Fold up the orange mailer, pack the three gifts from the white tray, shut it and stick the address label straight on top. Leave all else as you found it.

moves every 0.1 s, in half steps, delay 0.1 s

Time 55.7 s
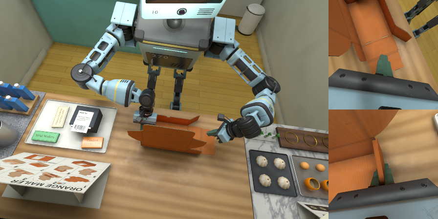C560 R493721339494585447401500512009e424669389 L573702338456587520566517573000e645670387

R445510498 L467500558473548478500
R448510498 L467502558475548480500
R466514500 L467502558473546481500
R486518500 L467500558473546481500e482486481
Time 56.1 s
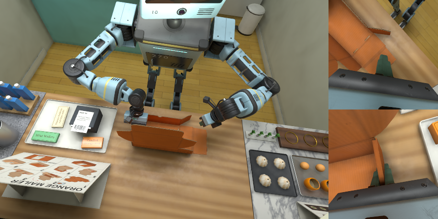C560 R482721338494585447401500511009e414668394 L566703351477596513590516541000e642668384

R494520500 L467500558473548478500
L467504555473546478500
L467514552476542481500
L468530548479538484500e465496475
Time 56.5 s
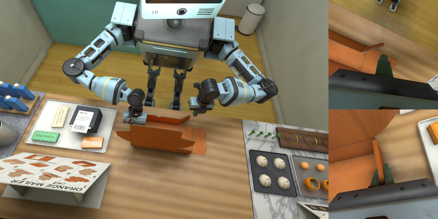C560 R482721338494585447401500511009e414668395 L558703364494600497600506504000e637666379

L470562538482522490500e472504483
L474582528487508498500e480528494
L484558515e492528500
hold
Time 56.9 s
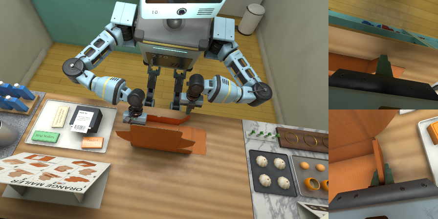C560 R482721338494585447401500511009e414668395 L552717373499599485599499489000e630668375

hold
hold
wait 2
L499502496
hold
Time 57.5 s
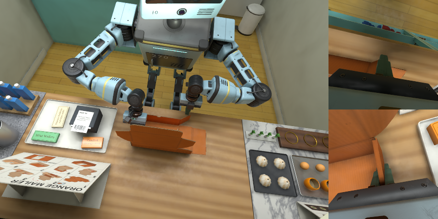C560 R482721338494585447401500511009e414668395 L552717373498599485599500489000e630670375

hold
hold
L502522479
L505540459497500500500
L513530445
